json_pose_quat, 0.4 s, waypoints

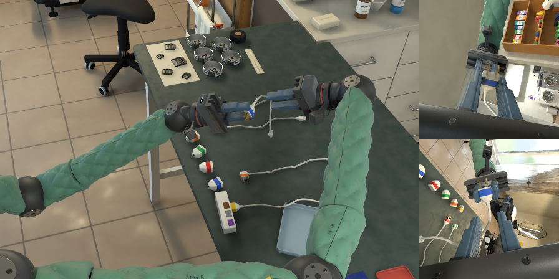R 859 -345 323, -20 88 -43, -33 35 88, 26. L 822 -292 289, 21 -88 42, 32 -35 -88, 23. Camera -147 -793 1210, 61 39 -69, 57 -82 5
{"right": {"position": [0.859, -0.345, 0.323], "rotation": [0.004, -0.196, 0.821, 0.536], "gripper": 0.026}, "left": {"position": [0.822, -0.292, 0.289], "rotation": [0.196, 0.002, 0.537, -0.820], "gripper": 0.023}}

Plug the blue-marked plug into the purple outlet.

{"left": {"gripper": 0.000}}
